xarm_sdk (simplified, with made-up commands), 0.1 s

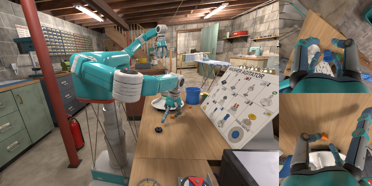R 461 -138 34, -6 26 -96, -84 51 19, 31, tips 0 -22 123, 95 0 110, 0 22 123, -96 0 109. L 379 334 335, 0 1 -100, 5 100 1, 44, tips 0 29 123, 29 0 123, 0 -29 123, -29 0 123. Base. Camera 455 -812 380, -24 92 -30, 97 23 -8
right.set_servo_cartesian([461.5, -137.7, 33.9, 168.8, 11.0, -123.5])
right.set_gripper_position(207)
right.move_thumb(0.0, -22.2, 122.7)
right.move_index(94.7, 0.0, 110.0)
right.move_middle(0.0, 21.9, 122.8)
right.move_ring(-96.0, 0.0, 108.8)
left.set_servo_cartesian([378.5, 334.4, 334.9, 179.7, 0.1, 177.3])
left.set_gripper_position(296)
left.move_thumb(0.0, 28.6, 122.7)
left.move_index(28.7, 0.0, 122.9)
left.move_middle(0.0, -28.8, 122.8)
left.move_ring(-28.9, 0.0, 123.1)
base.move(0.0, 0.0, 0.0)

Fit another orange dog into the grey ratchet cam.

right.set_servo_cartesian([461.9, -138.0, 28.5, 168.8, 11.0, -123.5])
right.set_gripper_position(205)
right.move_thumb(0.0, -22.3, 122.7)
right.move_index(96.6, 0.0, 108.1)
right.move_middle(0.0, 21.8, 122.7)
right.move_ring(-95.5, 0.0, 109.4)
left.set_servo_cartesian([378.6, 334.5, 334.9, 179.7, 0.1, 177.3])
left.set_gripper_position(298)
left.move_thumb(0.0, 28.7, 122.7)
left.move_index(29.1, 0.0, 123.0)
left.move_middle(0.0, -28.9, 122.8)
left.move_ring(-29.6, 0.0, 123.0)
